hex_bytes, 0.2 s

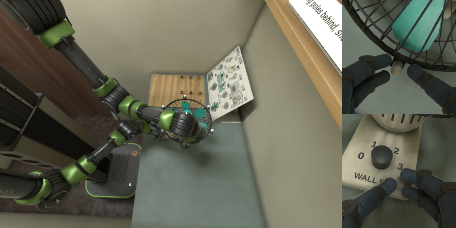R -56 829 367, 75 67 -1, 24 -28 -93, 4, tips 0 -11 146, 12 10 147, -12 10 146. L 88 698 250, -9 100 -4, 93 9 36, 19, tips 0 19 145, 12 -17 146, -12 -18 147. Base. Camera 877, 0 86 51, 100 0 0

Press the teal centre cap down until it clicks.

7FE7FE7FA800800800F74800800800800800800800800800800800800800800800D95800800800800800800800800800800800800
